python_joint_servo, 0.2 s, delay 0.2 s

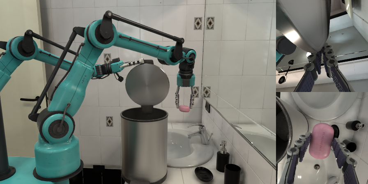R joints 55 30 104 10 82 -53, 430 -672 393, 23 -2 -97, -6 -100 0, 53. L joints -35 42 112 104 63 76, 524 -442 609, -12 -97 22, 99 -10 12, 4. Torso joints 270. Camera -649 -529 659, 98 9 -18, 9 -100 -1
right.servo_j([0.963, 0.518, 1.814, 0.180, 1.424, -0.919])
right.gripper.move(0.053)
left.servo_j([-0.618, 0.734, 1.956, 1.823, 1.093, 1.323])
left.gripper.move(0.004)
torso.move(0.270)

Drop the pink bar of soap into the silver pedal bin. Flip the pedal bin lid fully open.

right.servo_j([0.852, 0.321, 1.762, 0.117, 1.481, -0.774])
right.gripper.move(0.048)
left.servo_j([-0.594, 0.821, 1.884, 1.832, 1.071, 1.489])
left.gripper.move(0.000)
